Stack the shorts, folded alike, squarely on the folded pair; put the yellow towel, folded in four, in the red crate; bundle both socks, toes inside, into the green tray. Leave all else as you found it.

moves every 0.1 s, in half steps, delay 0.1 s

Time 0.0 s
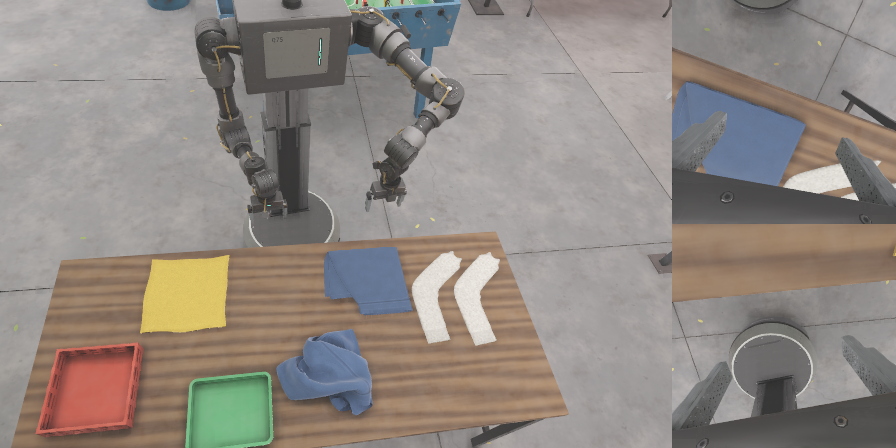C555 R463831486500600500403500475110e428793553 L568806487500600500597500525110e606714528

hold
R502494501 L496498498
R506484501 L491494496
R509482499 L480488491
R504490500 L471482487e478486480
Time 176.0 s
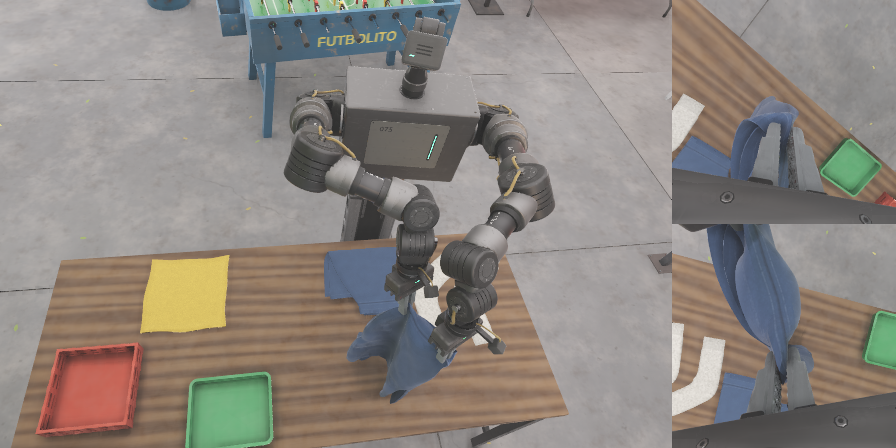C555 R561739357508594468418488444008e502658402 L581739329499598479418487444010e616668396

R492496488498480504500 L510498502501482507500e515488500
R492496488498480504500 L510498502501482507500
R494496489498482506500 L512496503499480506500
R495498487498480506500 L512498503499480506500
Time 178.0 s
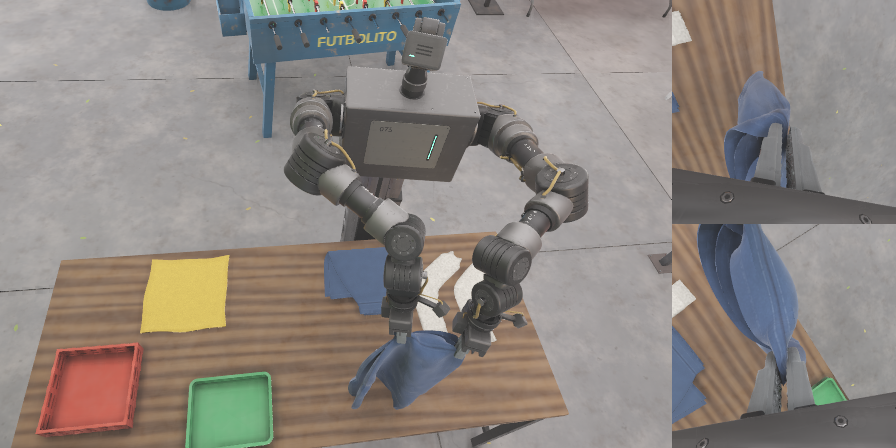C555 R558738339515595473478476405007e503659401 L590738332491597478478476405005e634666395

R500498480498480504500 L505498504499480506500e514496502
R500498480498480504500 L505498504499482506500
R499498482498480504500 L502498505499482506500
R499498482498480504500 L505500504502482505500
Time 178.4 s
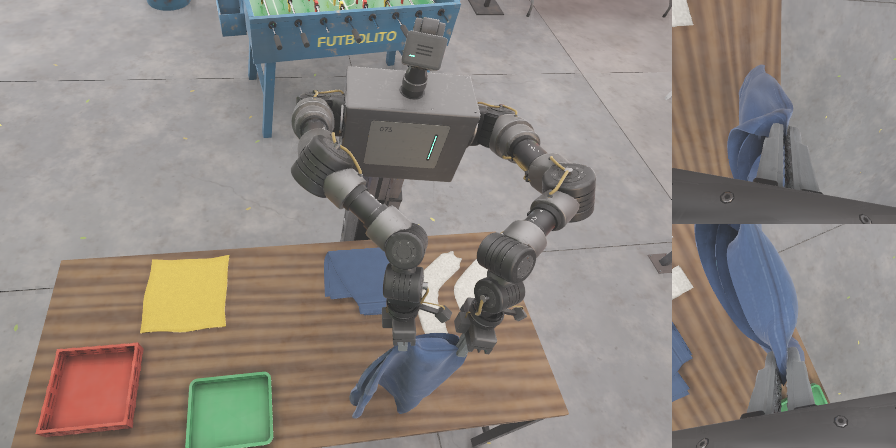C555 R558738334516596475493476403007e506660401 L591738332490597476493475403005e638666395

R499498482498480504500 L507500505501482507500
R500498480500482504500 L505498504499482506500
R501500483500484504500 L505498504500482504500
R501498487499486502500 L505498504500486504500
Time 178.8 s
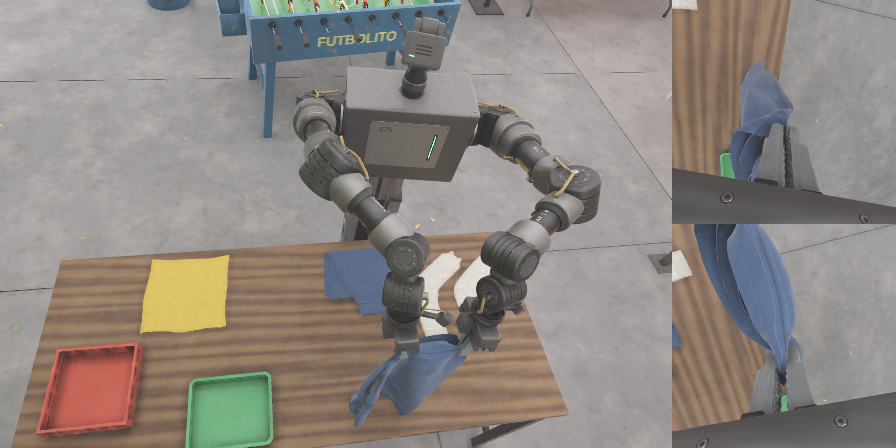C555 R558738330517596477507476403007e511662400 L592738333489596475507476403005e641667395

R499498493497490501500 L503500503499492502500
L499500502500496500500
L497498501
hold
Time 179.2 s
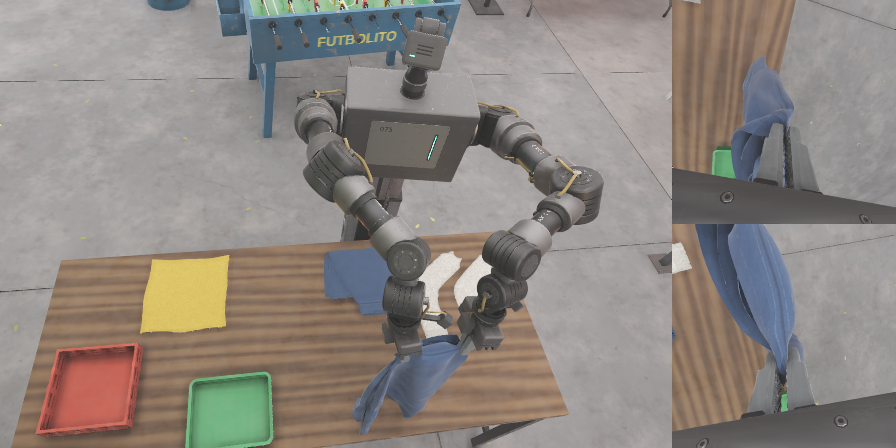C555 R558738329517596478513475404007e513663400 L593738333490596475513476404005e642667395

hold
hold
hold
hold
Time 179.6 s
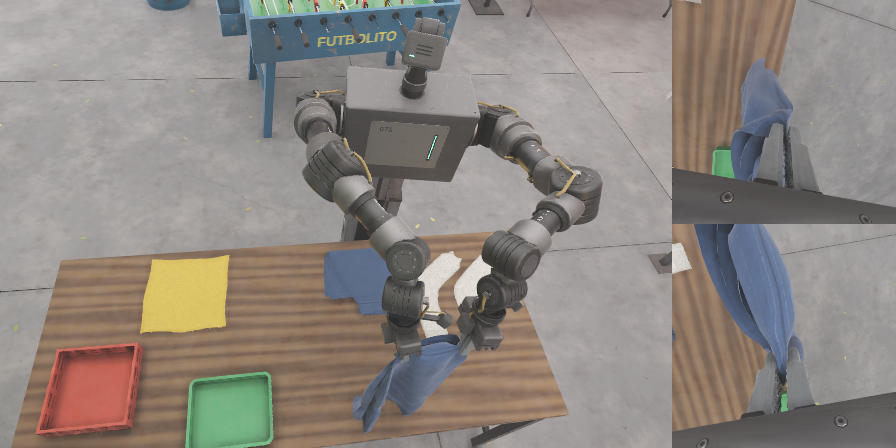C555 R558738329517596477512475404007e512663400 L593738333490596475513476404005e642667395

B499500500
B493500500
B482500500
L501496507 B469500500
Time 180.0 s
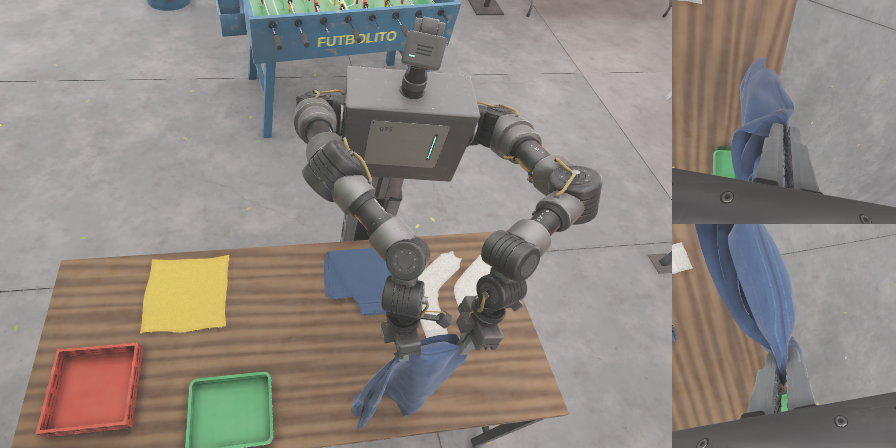C555 R558739330517596478512476404007e513663401 L592739334490596475513476404005e642667396

L502492516497500501500 B458500500
B450500499
B444500499
B439500499
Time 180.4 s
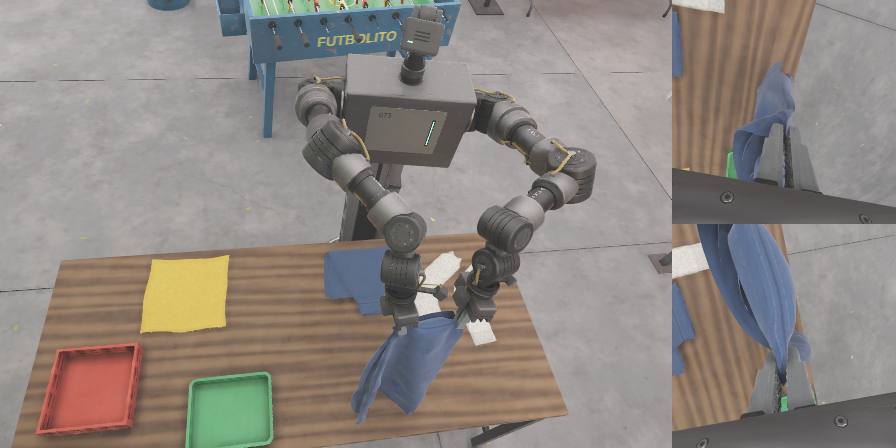C555 R558739348517596478512476404007e512662419 L593739353489596475513476404005e644667414

B436500500
B437500500
B440500499
B446500499
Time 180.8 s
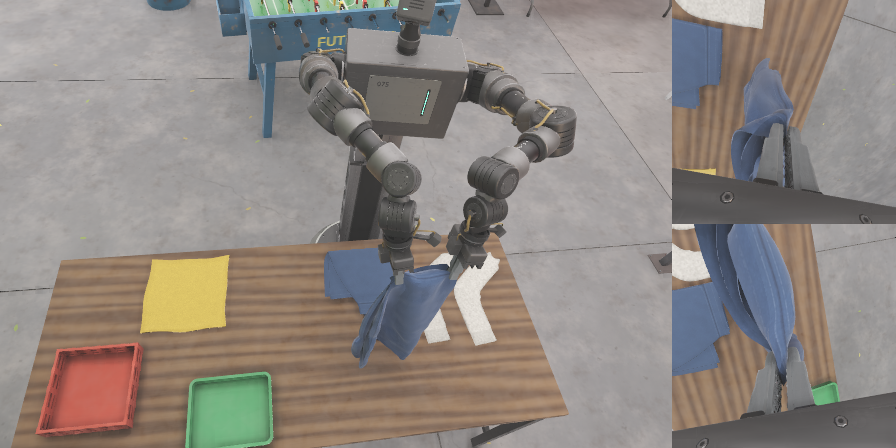C555 R559737380517596477512475404007e513663446 L594737384489596474512475404005e644667441

L500506489 B454500499
R499498497 B464500500
B475500500
B487500500
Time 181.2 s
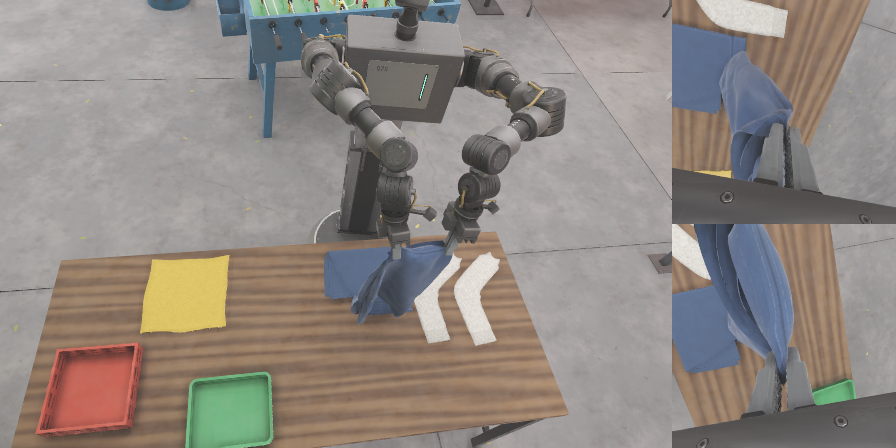C555 R559738397517596477512475404007e514663467 L594738401489596474512475404005e644667461

hold
hold
hold
hold
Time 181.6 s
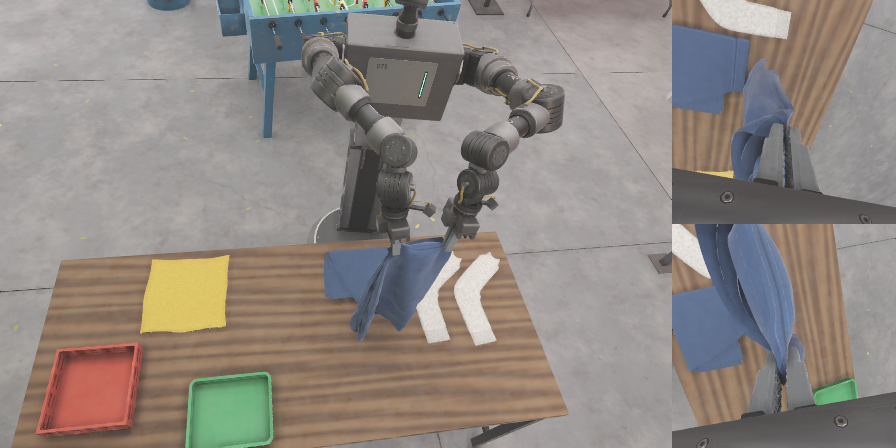C555 R559738398517596478512475404007e514663470 L594739402489596474512476404005e644667464

hold
hold
hold
hold
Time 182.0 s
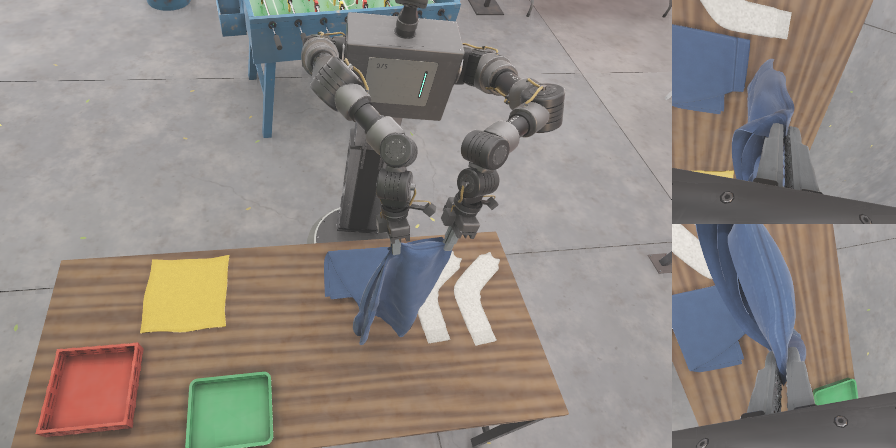C555 R559738399517596477512475404007e514663470 L594738403489596474512475404005e644667464

hold
hold
hold
hold
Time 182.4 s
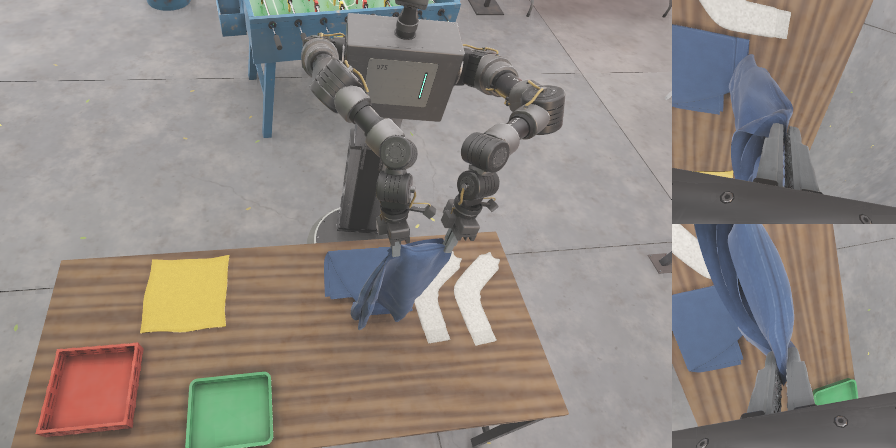C555 R559738398517596478512475404007e514663470 L594739402489596475512476404005e644667464

hold
hold
hold
hold
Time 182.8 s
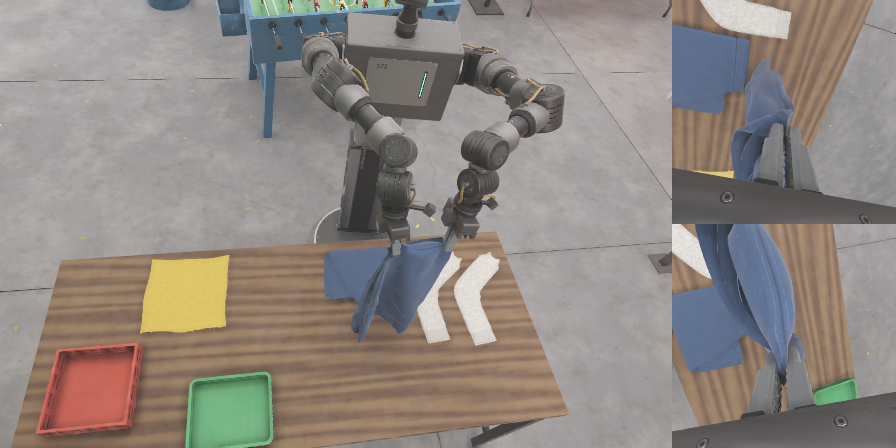C555 R559738398517596477512475404007e514663470 L594738403489596474512476404005e644667464

hold
hold
hold
hold
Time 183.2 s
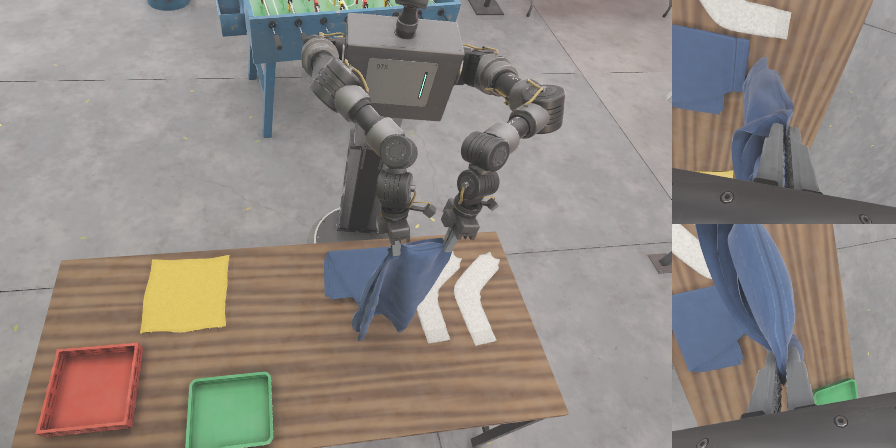C555 R559738398517596477512475404007e514663470 L594738403489596474512476404005e644667464

hold
hold
hold
hold
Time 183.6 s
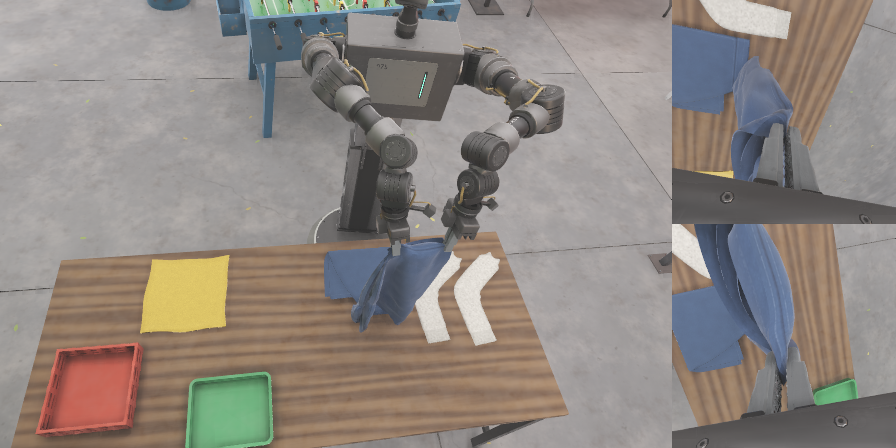C555 R559738398517596477512475404007e514663470 L594738402489596474512476404005e644667464

hold
hold
hold
hold
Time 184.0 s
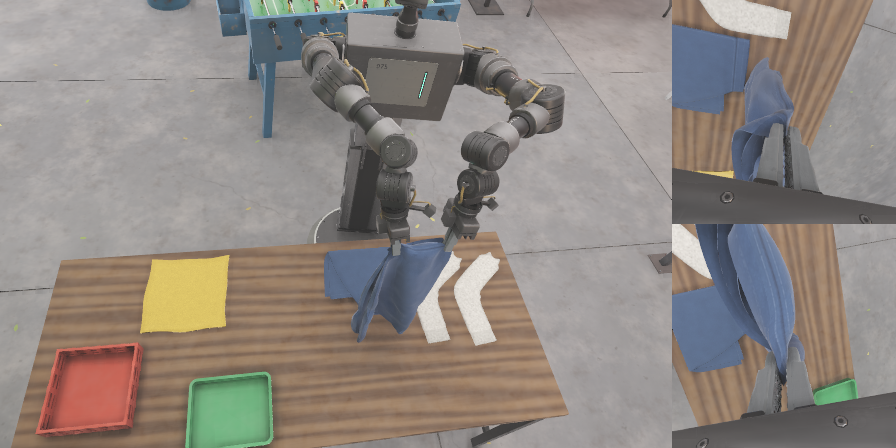C555 R559738398517596477512475404007e514663470 L594738403489596474512476404005e644667464

hold
hold
hold
hold
